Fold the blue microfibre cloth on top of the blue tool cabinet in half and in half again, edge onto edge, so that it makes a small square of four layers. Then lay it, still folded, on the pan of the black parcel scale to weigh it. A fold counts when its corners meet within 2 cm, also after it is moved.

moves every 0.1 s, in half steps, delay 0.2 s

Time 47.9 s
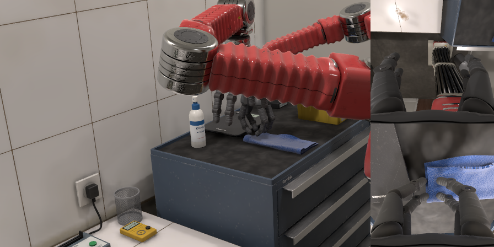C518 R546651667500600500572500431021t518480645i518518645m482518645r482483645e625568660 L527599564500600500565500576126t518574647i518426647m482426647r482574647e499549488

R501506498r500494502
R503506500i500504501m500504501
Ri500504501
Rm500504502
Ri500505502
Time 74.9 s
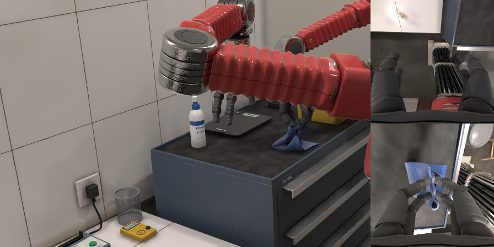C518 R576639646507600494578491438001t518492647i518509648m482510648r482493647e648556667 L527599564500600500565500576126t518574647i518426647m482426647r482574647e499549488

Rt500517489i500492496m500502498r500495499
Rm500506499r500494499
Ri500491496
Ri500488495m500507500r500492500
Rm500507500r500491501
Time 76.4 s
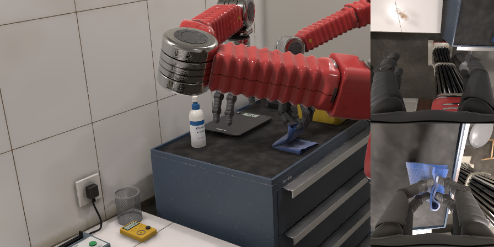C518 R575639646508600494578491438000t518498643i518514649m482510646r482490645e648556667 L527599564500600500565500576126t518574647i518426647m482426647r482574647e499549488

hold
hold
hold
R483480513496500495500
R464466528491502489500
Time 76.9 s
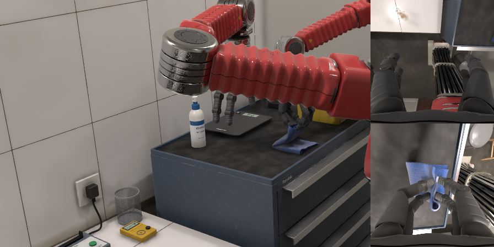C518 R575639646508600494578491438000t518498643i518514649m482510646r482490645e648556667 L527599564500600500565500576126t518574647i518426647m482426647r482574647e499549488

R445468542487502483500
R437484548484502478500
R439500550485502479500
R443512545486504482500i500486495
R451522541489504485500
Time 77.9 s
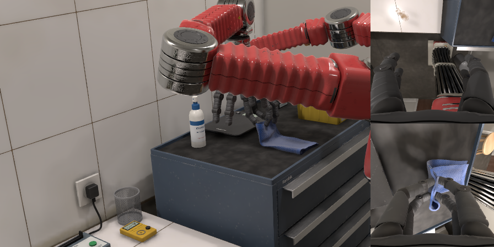C518 R552644664532591474569459441000t518499642i518515649m482510646r482491645e608572650 L527599564500600500565500576126t518574647i518426647m482426647r482574647e499549488

R495524506
R499504502
hold
hold
hold
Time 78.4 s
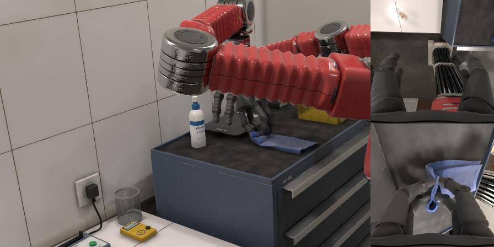C518 R550650666532591475569459440000t518499642i518515649m482510646r482491645e604577645 L527599564500600500565500576126t518574647i518426647m482426647r482574647e499549488

R501494498t500491504i500497497m500502501r500497501
R501490498t501482506i500500497m500506501r500492502
R500486500505500506500t501476506i500504497m500511501r500488502
R499484502509500511500t500477502i500510498m500513500r500486501
R496478505511500515500t500489500i500512500m500511500r500489500
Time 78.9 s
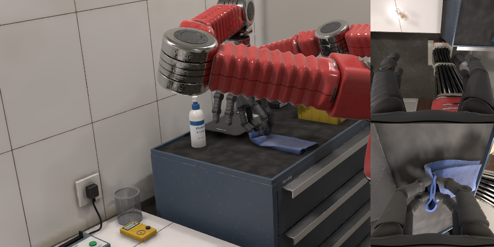C518 R550649666531592476570461440016t519483647i518515646m482515647r482485647e605576647 L527599564500600500565500576126t518574647i518426647m482426647r482574647e499549488

R491474509513500517500t500495499i500511501m500510500r500491500
R482466514513500517500m500506500
R478462516512502514500r500497500
R485464511511516508500e509468504
R494468505512534504500
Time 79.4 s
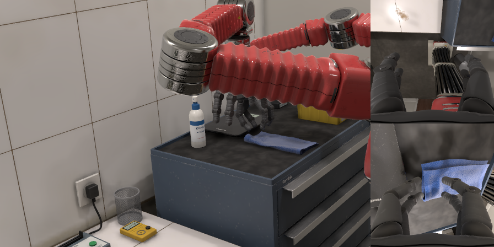C518 R546643669518597486574477436041t519471647i518528647m482529647r482472647e612568653 L527599564500600500565500576126t518574647i518426647m482426647r482574647e499549488

R506470499512550501500
R511474495513556499500
R516476492513558499500
R519478491512560501500
R524480488510560503500
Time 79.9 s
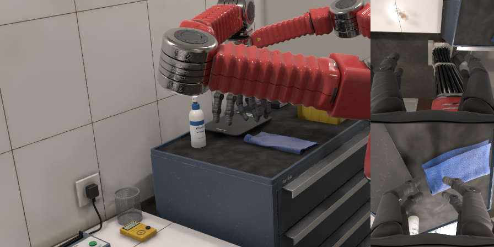C518 R547636669512599491542487410042t519471647i518528647m482529647r482471647e618560656 L527599564500600500565500576126t518574647i518426647m482426647r482574647e499549488

R528482486509558501500
R529482484509560501500
R533482482509560501500
R538484478508560503500
R545482476508558503500e552462510
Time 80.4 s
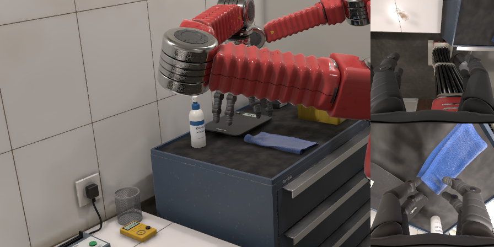C518 R553632666506600495490496401042t519471647i518528647m482529647r482471647e629553660 L527599564500600500565500576126t518574647i518426647m482426647r482574647e499549488

R553484472506560505500
R559482466506560505500
R560486465505550504500
R554488470503534502500
R537492480502520501500
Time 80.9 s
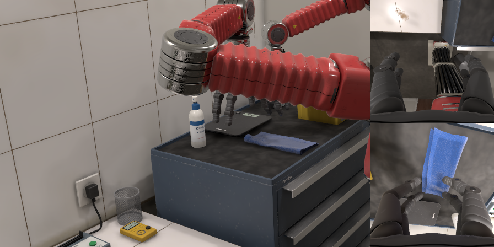C518 R566629659501600500444500417042t519471647i518528647m482529647r482471647e644544663 L527599564500600500565500576126t518574647i518426647m482426647r482574647e499549488

R523494489500512500500
R509496494
R505496496
hold
hold
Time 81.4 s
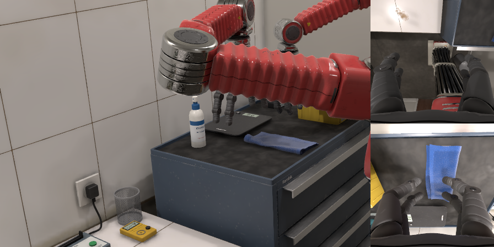C518 R572628656500600500436500423042t519471647i518528647m482529647r482471647e649542663 L527599564500600500565500576126t518574647i518426647m482426647r482574647e499549488

hold
R499500502t500502500i500498500m500498500r500503500
R489520509t500506500i500494500m500495500r500506500
R479544519m500495500
R472568524503500500500t500506500i500495500m500495500r500506500
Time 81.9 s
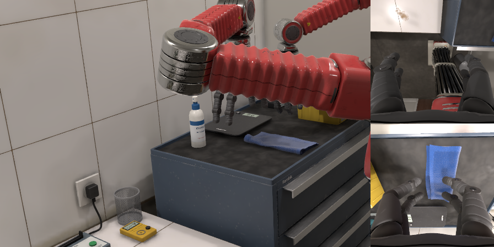C518 R571629656500600500436500423038t519473647i518527647m482527647r482474647e648543663 L527599564500600500565500576126t518574647i518426647m482426647r482574647e499549488

R472580524504500498500t500505500i500495500m500495500r500505500
R481576516t500503499i500496499m500496499r500505499
R491562506t500509497i500486496m500487496r500514495
R499544502t500501500i500499500m500498500r500501500
R502530501r500497501
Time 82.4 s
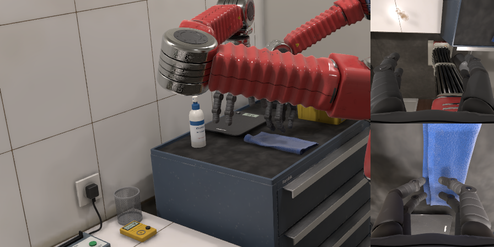C518 R565648661502600502436502423020t519482646i518518646m482519646r482483646e638553664 L527599564500600500565500576126t518574647i518426647m482426647r482574647e499549488

R500516500
R501508498
R501502498
R501502498i500503501m500502501
hold
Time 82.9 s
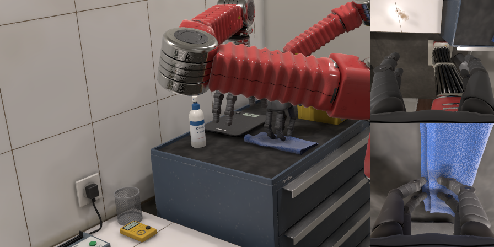C518 R565652661501600502436502423021t519481647i518518646m482518646r482481647e637556664 L527599564500600500565500576126t518574647i518426647m482426647r482574647e499549488

hold
Ri500504501m500503501
hold
Ri500505501m500504501
hold
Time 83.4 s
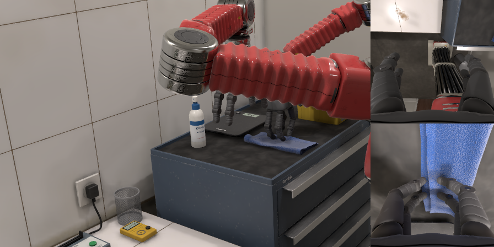C518 R565652661501600502436502423021t519481647i518518646m482518646r482481647e637556664 L527599564500600500565500576126t518574647i518426647m482426647r482574647e499549488

Rt500502500i500501501m500501501r500502500
R500502497t500505500i500497501m500496501r500505500
R499502494
R499502494t500505500i500496500m500496500r500505500
R498502496t500505500i500496500m500495500r500505500
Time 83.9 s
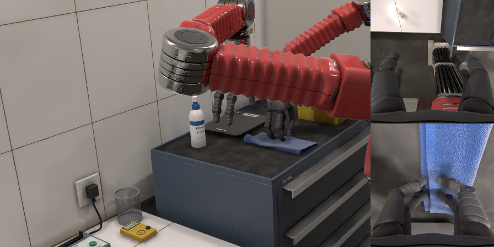C518 R565652661501600502436502423015t519485647i518516646m482515647r482484647e637556664 L527599564500600500565500576126t518574647i518426647m482426647r482574647e499549488

R499502494t500505500i500496500m500495500r500505500
R499502494t500505500i500496501r500506500
R499502494t500506499i500496500m500495500r500507499
R499502494t500502499i500495500m500495500r500508499
Ri500494500m500494500r500504499
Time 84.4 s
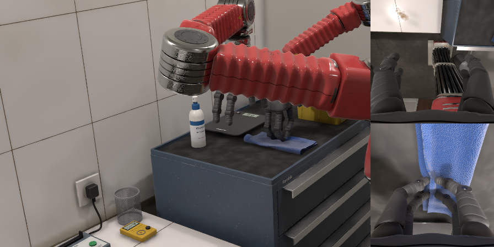C518 R564652660501600502436502423008t519488648i518512647m482511647r482487648e636556663 L527599564500600500565500576126t518574647i518426647m482426647r482574647e499549488

Rt500504498i500498499m500497499r500505498
Rt500514494i500486493m500485492r500519491
R501502498t500523489i500474485m500473484r500532482
R501502498t500525486i500467479m500465477r500539475
Rm500466479
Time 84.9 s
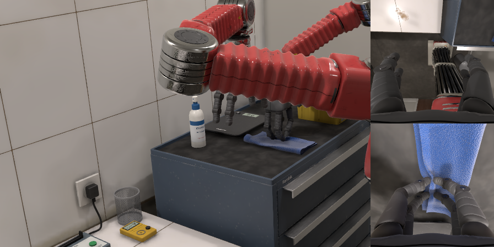C518 R563652660501600502436502423001t519492646i518510646m482509646r482488648e636556663 L527599564500600500565500576126t518574647i518426647m482426647r482574647e499549488

Rr500535478
Rm500469481
hold
R503494500
R504488501499500502500
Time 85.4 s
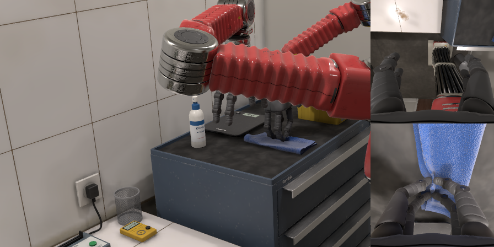C518 R563652660501600502436502423001t519493646i518510646m482507645r482491647e636556663 L527599564500600500565500576126t518574647i518426647m482426647r482574647e499549488

R503484502495500504500
R505480504492500507500m500469480
R505480504491500509500
R503486500
R501492498
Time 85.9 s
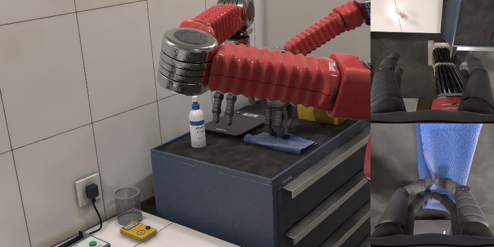C518 R564649660497600497436496423000t519493646i518510646m482507645r482491647e640555665 L527599564500600500565500576126t518574647i518426647m482426647r482574647e499549488

hold
hold
hold
R508498503495500504500
R511498508490500507500
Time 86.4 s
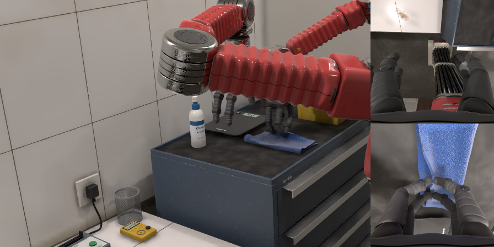C518 R564649660497600496436495423000t519493646i518510646m482507645r482491647e641555665 L527599564500600500565500576126t518574647i518426647m482426647r482574647e499549488

R515498511483502513500
R515500511481502516500
R511502508478502516500
R508504506480502517500
R506502505482500514500
